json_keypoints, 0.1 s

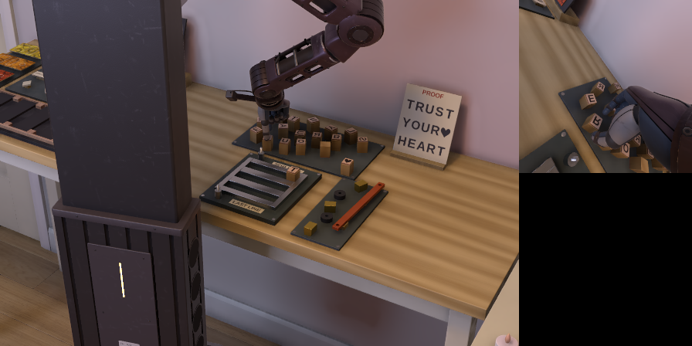R 319 -167 877, -1 -1 -100, 100 9 -1, 20, tips 12 17 104, 13 63 105, 5 37 62, -8 34 56, -18 33 50. Base. Camera -1359 -616 1858, 81 23 -53, 27 -96 -1
{"arm": {"points": [320.2, -166.3, 997.0, 299.2, -168.8, 877.2, 339.4, -165.3, 876.9], "thumb": [12.3, 16.7, 104.2], "index": [12.5, 62.8, 105.3], "middle": [5.4, 36.5, 62.0], "ring": [-8.2, 33.8, 55.5], "little": [-17.5, 33.0, 50.0]}, "base": [0.0, 0.0, 0.000]}

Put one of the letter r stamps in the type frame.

{"arm": {"points": [323.6, -163.9, 995.6, 303.6, -166.3, 875.6, 343.9, -162.3, 875.7], "thumb": [12.5, 17.3, 104.3], "index": [12.5, 62.7, 105.3], "middle": [5.4, 36.6, 62.0], "ring": [-8.2, 33.8, 55.3], "little": [-17.9, 32.8, 49.6]}, "base": [-0.1, 0.0, 0.000]}
